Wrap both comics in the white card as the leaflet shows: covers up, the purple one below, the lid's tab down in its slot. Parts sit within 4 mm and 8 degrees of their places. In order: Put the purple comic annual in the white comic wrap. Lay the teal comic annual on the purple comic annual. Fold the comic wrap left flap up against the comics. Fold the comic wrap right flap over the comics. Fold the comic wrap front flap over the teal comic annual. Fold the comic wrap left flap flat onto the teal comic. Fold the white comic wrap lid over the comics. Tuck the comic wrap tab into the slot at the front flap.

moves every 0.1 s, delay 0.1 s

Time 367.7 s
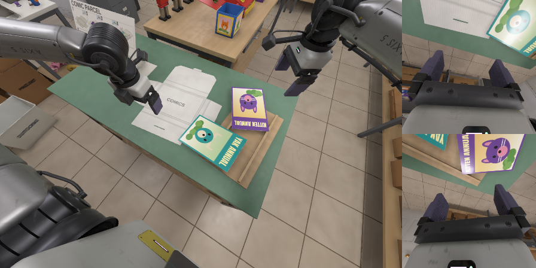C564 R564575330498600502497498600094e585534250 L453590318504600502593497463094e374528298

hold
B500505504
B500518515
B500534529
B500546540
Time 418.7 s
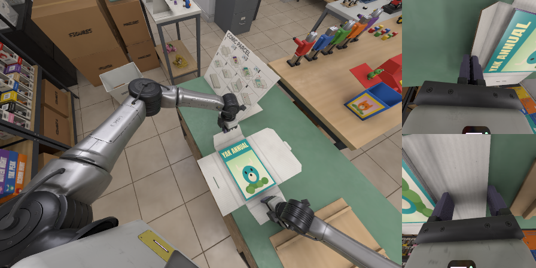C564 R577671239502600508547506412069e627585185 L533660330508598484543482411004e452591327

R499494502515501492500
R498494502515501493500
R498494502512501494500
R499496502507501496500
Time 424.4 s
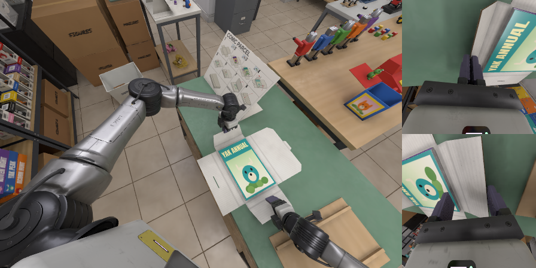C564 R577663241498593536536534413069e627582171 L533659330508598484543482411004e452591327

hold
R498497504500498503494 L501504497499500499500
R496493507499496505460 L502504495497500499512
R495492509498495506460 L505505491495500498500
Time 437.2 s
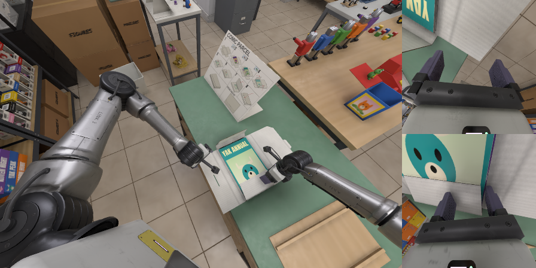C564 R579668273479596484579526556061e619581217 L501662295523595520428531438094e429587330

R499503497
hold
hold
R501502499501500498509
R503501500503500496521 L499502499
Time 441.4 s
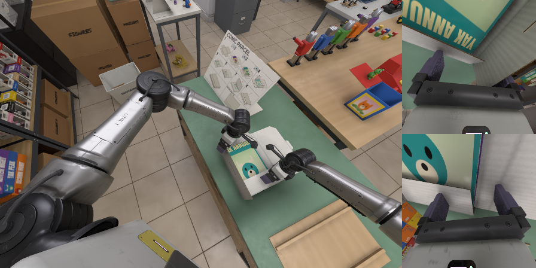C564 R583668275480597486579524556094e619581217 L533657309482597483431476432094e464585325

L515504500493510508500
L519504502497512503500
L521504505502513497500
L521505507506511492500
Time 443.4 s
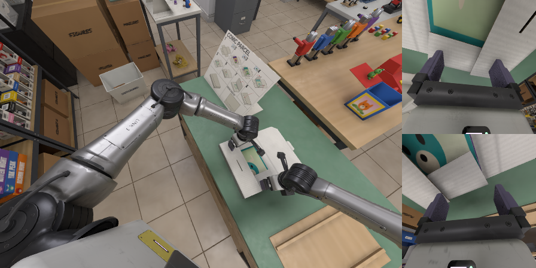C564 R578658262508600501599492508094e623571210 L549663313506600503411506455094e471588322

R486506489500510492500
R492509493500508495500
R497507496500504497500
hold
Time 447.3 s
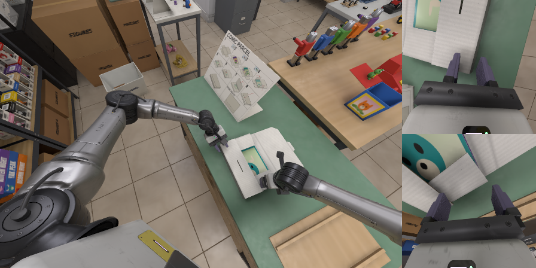C564 R582657268513599500599487505076e621570214 L527663308549576458415531458036e427602325

R533501538500491504500 L501502499499500500500
R533501537500491505500e496501509
R532501537500491505500e494502513
R532501537500491504500
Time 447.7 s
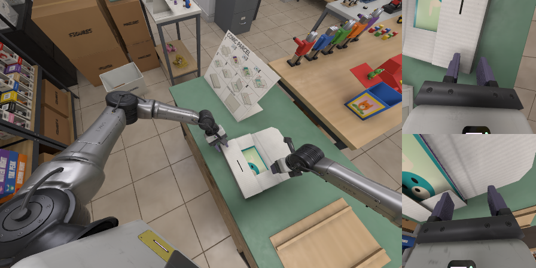C564 R596657284506600500598494518070e619570218 L527662308549576457415531458036e427603325

R532501537500490504500
R532502536499490504500
R530504535499491504500
R527508533500491504500
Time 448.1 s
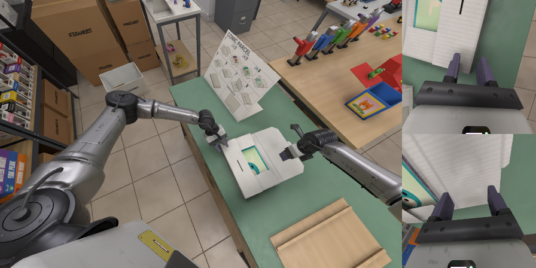C564 R609658300499600499595501531070e614576227 L527662308549576457415531458036e427602325

R521514528500493502500
R515520521500495500500
R509521515500496500500
R506518510500497500500
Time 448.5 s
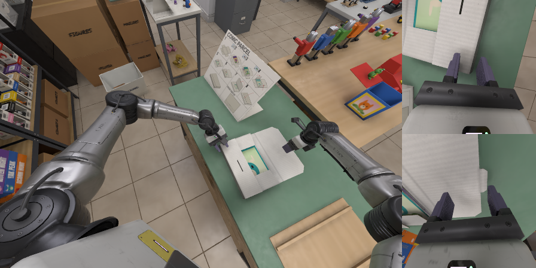C564 R616665310496600499592504539070e605585237 L527662308549576457415531458036e427602325

R503510505
hold
R501500500
hold
hold
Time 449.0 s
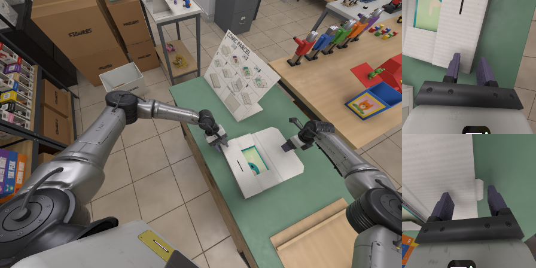C564 R617667312497600499591504541070e603588239 L527662308549576457415531458036e427602325

R499506498499500500504 L501502499500500500492
R499510497498500501500 L502501500
R498510497 L503501500
R497506498
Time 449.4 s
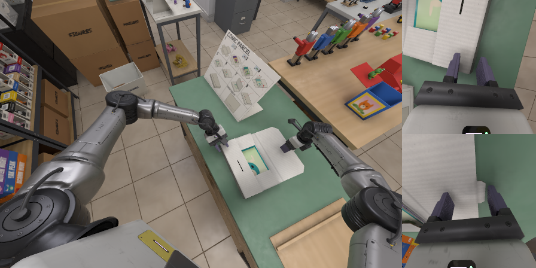C564 R616670311496600497591505541072e602590240 L528662308549576457415531458036e427602325

R496503498
R495502497 L500502499
hold
hold
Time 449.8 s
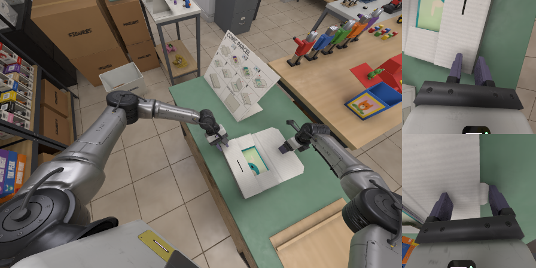C564 R615671310496600497591504540075e602590239 L528662308549576457415531458028e428602325

hold
R497501499
R496501499500500501500
R496499500503500504500
R496497500507501508500
R496497499509502510500
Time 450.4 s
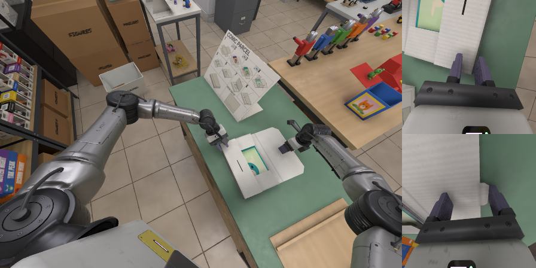C564 R615670310492600502592507539075e605590236 L528662308549576457415531458028e427602325

R496497499509503511500
R497496501507506510500
R498495502505509509500
R498492502501508509500
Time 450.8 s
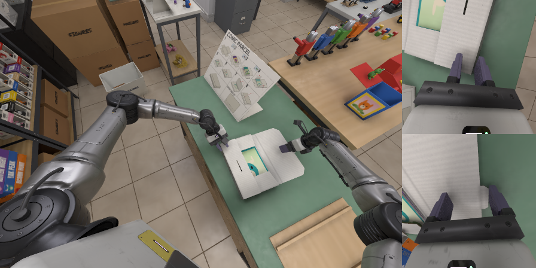C564 R614668311479597514593516532075e608591231 L528662308549576457415531458028e428602325

R498489501498505511497
R497487501496501510500
R496487500494499508500
R495485499492498505500
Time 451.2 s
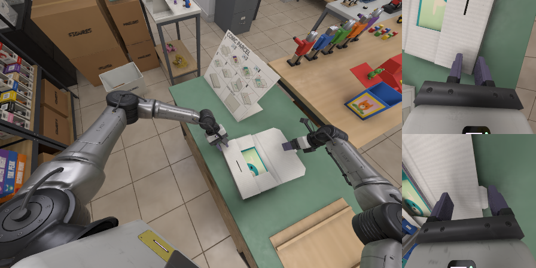C564 R614663311467594510592529528073e607591233 L528662308549576457415531458028e427602325

R494483499491497503488
R492481498491496501500
R490480497491495500484
R489478495492495498500
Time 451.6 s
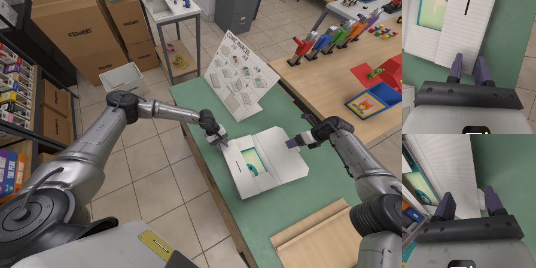C564 R613655310466594497590533528053e605586237 L528662308549576457415531458028e427602325

R487476495494495497483
R488475494497495497500e509478495
R487476494499496497484e510475492
R487477494500498495500e511478489
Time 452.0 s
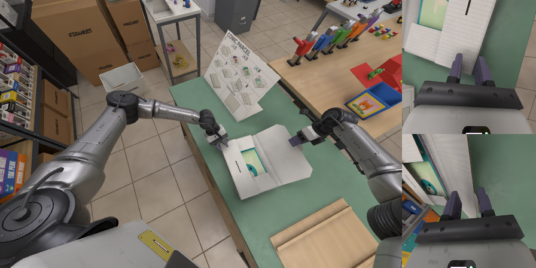C564 R608645308471595490590530533027e608577235 L528662308549576457415531458028e428603325

R486479494501499494483e511482487
R486481494502499494500e510482486
R486483494503499494485e508481490
R486485494503500494500e507483492
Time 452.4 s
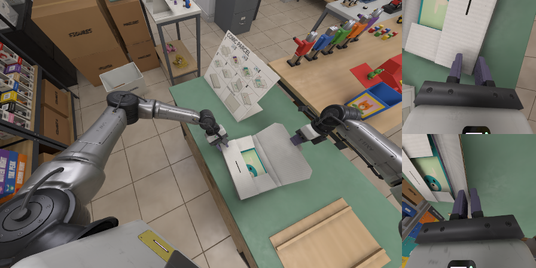C564 R602637306481598493591521535004e613570230 L528663308549576457415531458028e428603325

R488486495502500494500
R489488495502499494500
R490489496502498495500
R495495497
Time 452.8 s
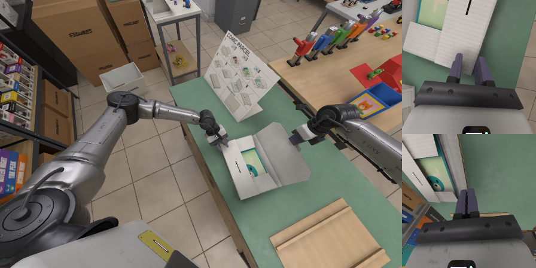C564 R597632304489599496594512533002e614564228 L528663308549576457415531458028e428603325

hold
R500499499
hold
hold
hold
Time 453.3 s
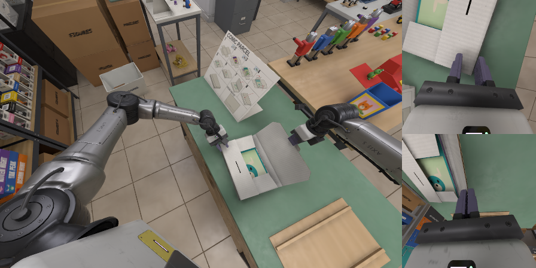C564 R596631304490599496594511533002e614564228 L528663308549576457415531458028e428603325

R493497497502498497500
R484494494502500495500
R474491492503502493500
R467492490504503491500
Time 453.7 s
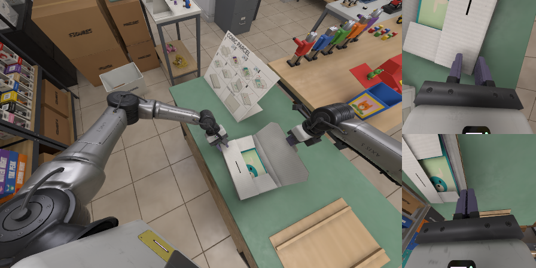C564 R590629302496600498595504530001e614560227 L529663308549576457415531458028e428603325

R463494488505501488500
R461498488505500486500
R462500489505499486500
R465502490505499486500
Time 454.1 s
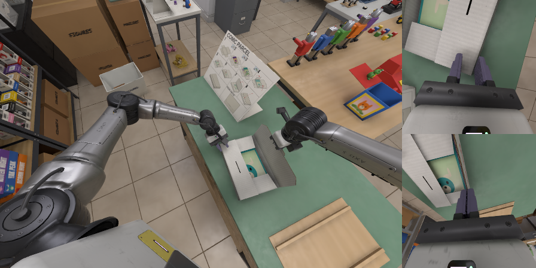C564 R574628297517599505595483527001e610554232 L529663308549576457415531458028e428603325

R469504492505499488500
R474506493504498490500e482494520
R480506495503499492500
R486505496502499494500
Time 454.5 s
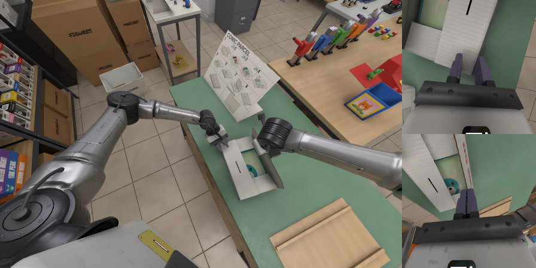C564 R563630294533594510590466526001e603551240 L529663308549576457415531458028e428603325

R499502500502499497500
R512498503501499499500
R526494507
R535494510
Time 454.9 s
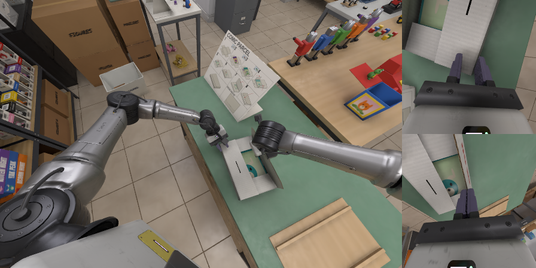C564 R567629295536593511589463526001e604550239 L529663308549576457415531458028e428603325

R542497512501499499500
R545500513
R546505513501500497500
R546510513502500495500e504505496
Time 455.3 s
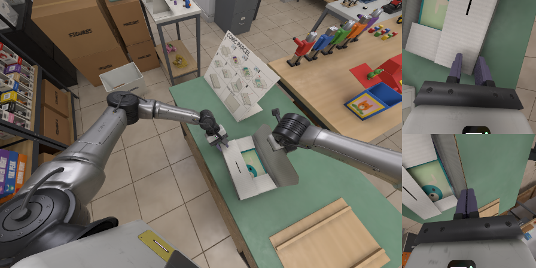C564 R585629300538592512588460526001e609551233 L528663308549576457415531458028e428603325

R544516513503500492500e501508501
R542522512503499490500
R538526511504499488500e500525506
R534529509505500486500e500532506
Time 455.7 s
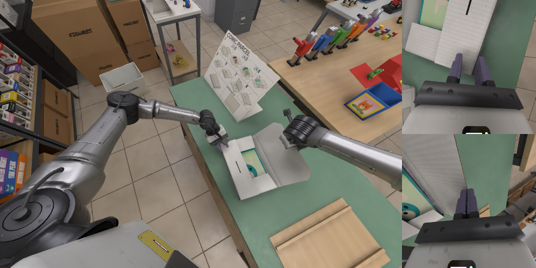C564 R603637306550585516582448525001e609557234 L529662308549576457415531458028e428603325

R528530507505500485500e497530508
R523529506504500486500e495530508 Le499500500
R517527505504500488500e496531505
R513523503503500491500e496528505
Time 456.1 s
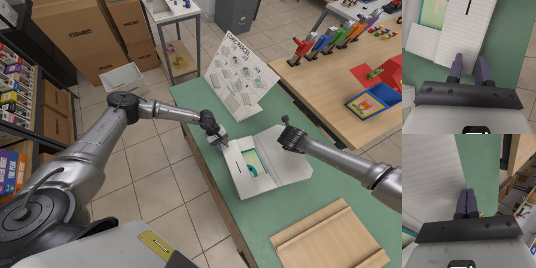C564 R613650309566572521569431521001e608570236 L529663308549576457415531458028e428603325

R509518502502500494500
R506514501501500496500
R503507500
hold
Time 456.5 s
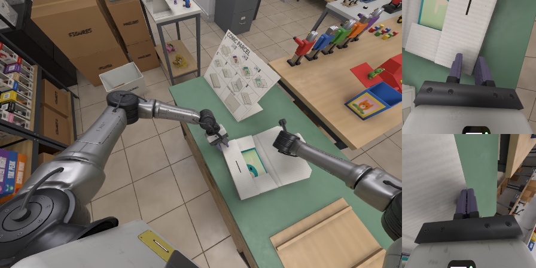C564 R615655309570568522565427519001e607575238 L529662308549576457415531458028e428602325

R500501499500500499500
hold
R500501499500501498528
R498495498
R496489498499501500540
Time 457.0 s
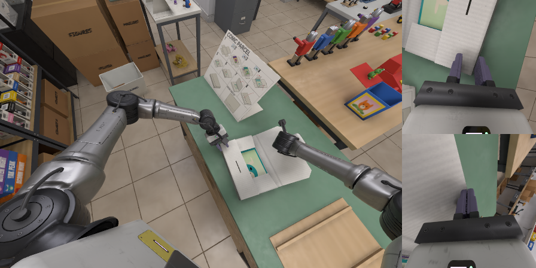C564 R615654309571567522565426519001e607574238 L529662308549576457415531458028e428602325

R492485497498501503540
R490487496498501506540
R491493497497500511540
R494501497495500515540
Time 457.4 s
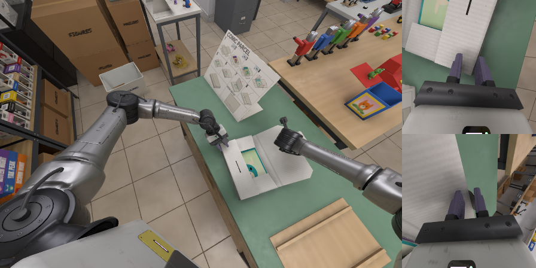C564 R612649308564575519572433521031e609570235 L529662308549576457415531458028e428602325

R495504497495500517539
R495504496495500518540
R495504495495500518532
R493504494495500518531
